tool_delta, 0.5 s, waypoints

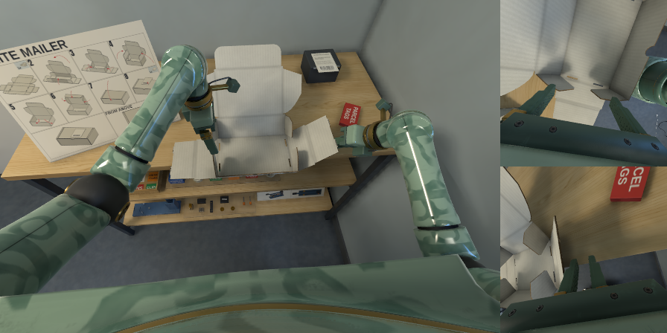R 256 526 393, -36 82 45, 93 37 8, 20. L -104 476 389, 10 99 2, 13 1 -99, 101. Base. Camera 1406, 0 86 51, 100 0 0

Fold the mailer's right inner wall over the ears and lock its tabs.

R504496485 L494502522500500501500 B500500500
